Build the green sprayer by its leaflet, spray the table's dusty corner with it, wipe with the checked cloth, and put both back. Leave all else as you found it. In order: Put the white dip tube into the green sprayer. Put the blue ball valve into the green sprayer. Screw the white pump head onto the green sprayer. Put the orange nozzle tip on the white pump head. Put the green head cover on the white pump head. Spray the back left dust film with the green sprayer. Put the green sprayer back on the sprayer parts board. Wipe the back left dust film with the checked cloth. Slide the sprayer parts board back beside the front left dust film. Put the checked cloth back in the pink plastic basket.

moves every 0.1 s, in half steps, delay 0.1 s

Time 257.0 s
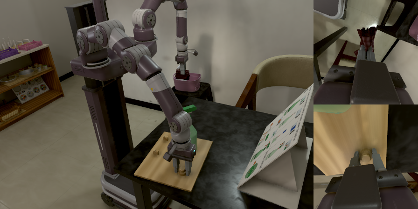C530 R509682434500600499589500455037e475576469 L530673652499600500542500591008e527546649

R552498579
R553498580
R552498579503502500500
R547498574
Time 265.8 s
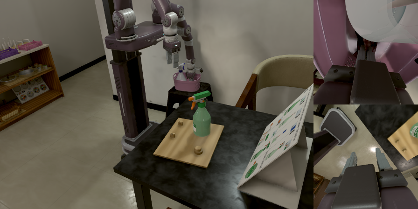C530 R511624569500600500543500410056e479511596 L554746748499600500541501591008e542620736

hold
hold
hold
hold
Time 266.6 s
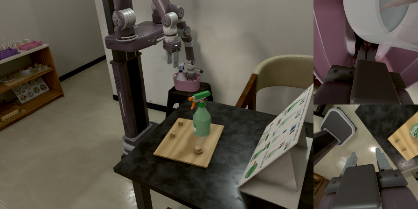C530 R511624569500600500543500410056e479511596 L555747748499600500541500591008e541622734

hold
L497498500501500499540
L497498500501500499540
L499498499500500500540
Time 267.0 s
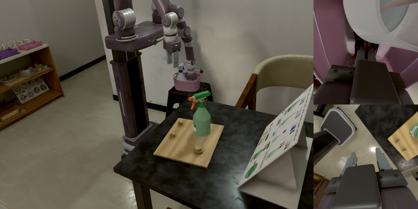C530 R511624569500600500543500410056e479511596 L554747749500600501541499591025e541622734

L500498500500500500531
hold
hold
L499484499
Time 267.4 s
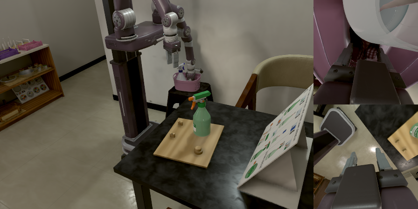C530 R511624569500600500543500410056e479511596 L555747749500600501541499591072e541622734

L499458499
L501430501
L500412500e541402541
L499400499
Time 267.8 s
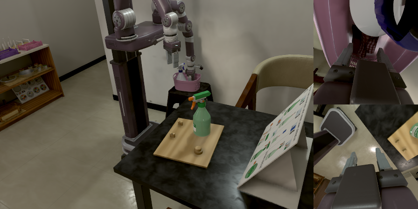C530 R511624569500600500543500410056e479512596 L555737749500600501541499591072e544613738

Re500498500 L497394500e533390532
L496396499
L499396499
L500394500
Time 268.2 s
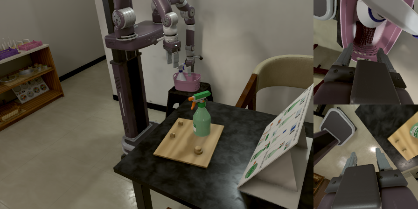C530 R511624569500600500543500410056e479511595 L555715749501600501541498591072e551590745

L499394499
L499396499
L499396499
L497396500
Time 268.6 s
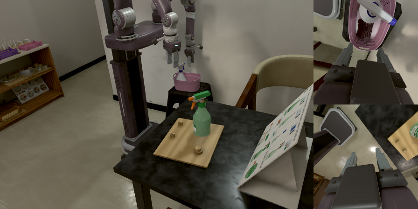C530 R511624569500600500543500410056e479511595 L555693749501600501541498591072e553568746

L497396500
L499418499
L499458499
hold
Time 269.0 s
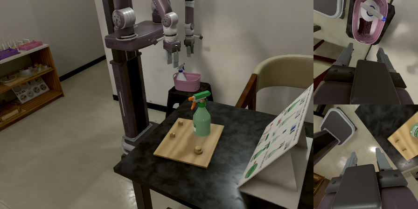C530 R511624568500600500543500410056e479511595 L554674748500600501541499591072e551548744

hold
hold
hold
hold
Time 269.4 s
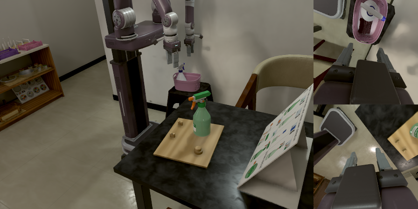C530 R511624569500600500543500410056e479511595 L555674749500600501541499591072e551547744

hold
hold
hold
hold
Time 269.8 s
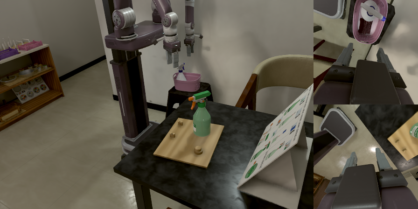C530 R511624569500600500543500410056e479511595 L555674749500600501541499591072e551547744

hold
hold
hold
hold
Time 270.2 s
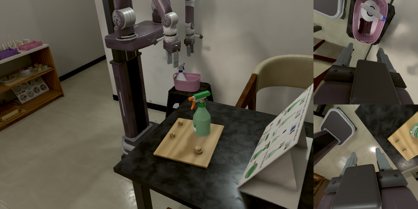C530 R511624569500600500543500410056e479511595 L555674749500600501541499591072e551547744

hold
hold
hold
hold
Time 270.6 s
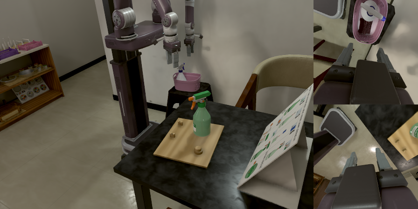C530 R511624569500600500543500410056e479511595 L555674749500600501541499591072e551547744

done
